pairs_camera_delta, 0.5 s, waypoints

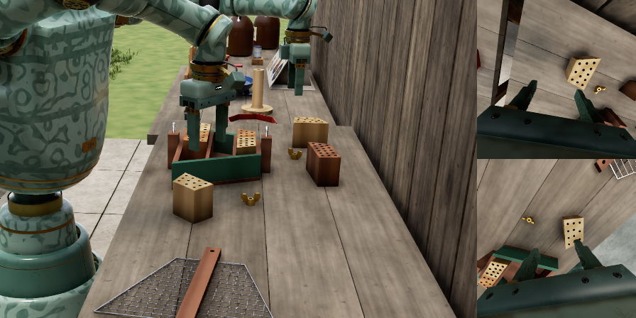R -59 -37 1233, -3 94 33, -62 24 -75, 68. L 150 -190 1698, -3 95 32, 14 32 -94, 74. Base. Camera 518, 4 -94 -33

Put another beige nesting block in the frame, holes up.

R: position x=+0 y=+0 z=+0 | L: position x=+0 y=+0 z=+0 rotation rx=+0.0 ry=+0.0 rz=-0.1 | base forward=-6 left=+25 turn_left=-7.8
